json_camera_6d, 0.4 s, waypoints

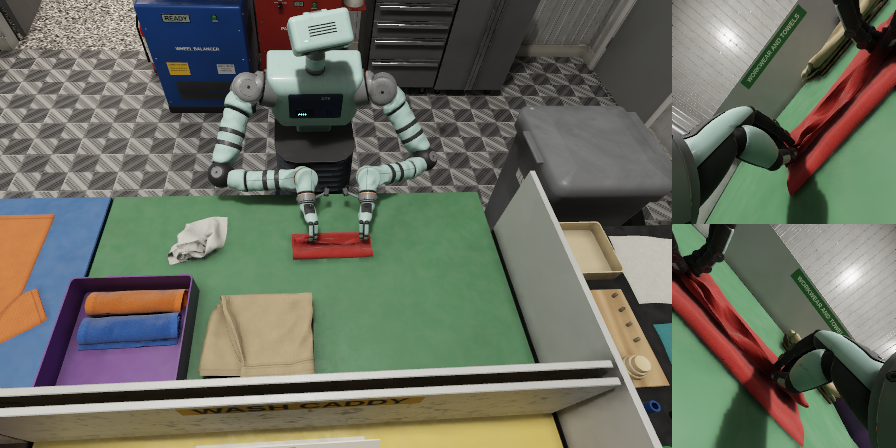R -77 47 1347, -1 91 42, 18 41 -89, 0, tips 14 35 103, 18 48 105, 4 48 104. L 91 43 1359, -1 91 42, 3 -42 91, 0, tips 13 -34 103, 18 -47 105, 4 -47 105. Base. Camera 1953, 5 -58 -81
{"right": {"position": [-0.077, 0.047, 1.347], "rotation": [0.983, -0.067, 0.171, 0.184, 0.415, -0.891], "gripper": 0.000, "thumb": [0.014, 0.035, 0.103], "index": [0.018, 0.048, 0.105], "middle": [0.004, 0.048, 0.104]}, "left": {"position": [0.091, 0.043, 1.359], "rotation": [-1.000, -0.024, 0.019, 0.027, -0.420, 0.907], "gripper": 0.000, "thumb": [0.013, -0.034, 0.103], "index": [0.018, -0.047, 0.105], "middle": [0.004, -0.047, 0.105]}, "base": [0.000, 0.000, 0.000]}

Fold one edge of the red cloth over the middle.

{"right": {"position": [-0.078, 0.045, 1.348], "rotation": [0.982, -0.077, 0.174, 0.190, 0.432, -0.881], "gripper": 0.002, "thumb": [0.013, 0.031, 0.104], "index": [0.018, 0.049, 0.105], "middle": [0.004, 0.050, 0.104]}, "left": {"position": [0.091, 0.041, 1.361], "rotation": [-0.999, -0.028, 0.030, 0.040, -0.442, 0.896], "gripper": 0.001, "thumb": [0.012, -0.032, 0.103], "index": [0.018, -0.049, 0.105], "middle": [0.003, -0.050, 0.105]}, "base": [0.000, 0.000, 0.000]}
